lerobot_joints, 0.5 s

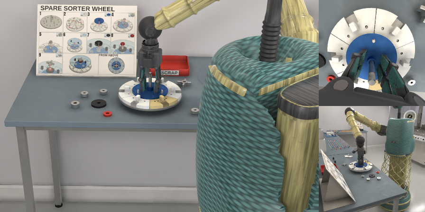R joints 124 31 41 105 -66 -58 -77, 733 -159 66, -1 -1 -100, -76 -66 1, 39. Torso joints 617. Base. Camera -723 932 958, 69 -54 -47, -61 -79 2
{"j1.pos": 123.7, "j2.pos": 31.3, "j3.pos": 41.4, "j4.pos": 105.0, "j5.pos": -65.7, "j6.pos": -57.8, "j7.pos": -76.9, "grip.pos": 35, "t1.pos": 617.0, "forward.pos": 0.0, "left.pos": 0.0, "turn_left.pos": 0.0}

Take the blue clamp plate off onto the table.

{"j1.pos": 123.7, "j2.pos": 31.3, "j3.pos": 41.4, "j4.pos": 105.0, "j5.pos": -65.6, "j6.pos": -57.9, "j7.pos": -77.0, "grip.pos": 0, "t1.pos": 617.0, "forward.pos": -0.1, "left.pos": 0.0, "turn_left.pos": 0.0}
